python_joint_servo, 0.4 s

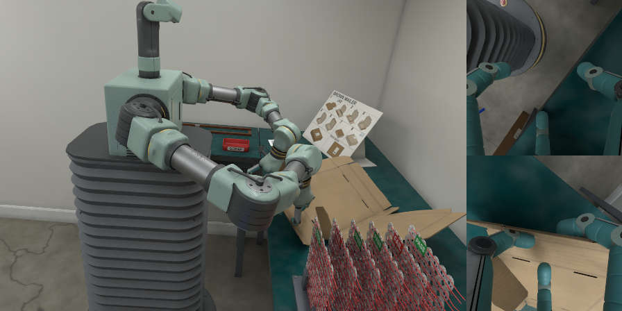R joints 76 42 -83 107 -120 86 127, 486 -123 72, 5 32 -95, -4 95 32, 41, tips 0 -21 139, 35 3 132, -25 15 133. L joints 80 28 -97 101 -121 109 98, 407 125 25, -29 8 -95, 49 87 -7, 88, tips 0 53 146, 46 -26 146, -42 -28 146. Torso joints 341. Base. Camera 268 -1028 661, 2 91 -41, 100 1 7
right.servo_j([1.334, 0.729, -1.455, 1.867, -2.094, 1.499, 2.211])
right.gripper.move(0.041)
right.move_thumb(0.000, -0.021, 0.139)
right.move_index(0.035, 0.003, 0.132)
right.move_middle(-0.025, 0.015, 0.133)
left.servo_j([1.401, 0.483, -1.695, 1.758, -2.115, 1.903, 1.711])
left.gripper.move(0.088)
left.move_thumb(0.000, 0.053, 0.146)
left.move_index(0.046, -0.026, 0.146)
left.move_middle(-0.042, -0.028, 0.146)
torso.move(0.341)
base.move(0.000, 0.000, 0.000)

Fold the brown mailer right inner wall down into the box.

right.servo_j([1.310, 0.739, -1.450, 1.841, -2.053, 1.491, 2.179])
right.gripper.move(0.056)
right.move_thumb(0.000, -0.043, 0.143)
right.move_index(0.028, 0.011, 0.132)
right.move_middle(-0.027, 0.016, 0.134)
left.servo_j([1.409, 0.485, -1.696, 1.780, -2.120, 1.908, 1.724])
left.gripper.move(0.097)
left.move_thumb(0.000, 0.053, 0.147)
left.move_index(0.046, -0.027, 0.146)
left.move_middle(-0.056, -0.032, 0.146)
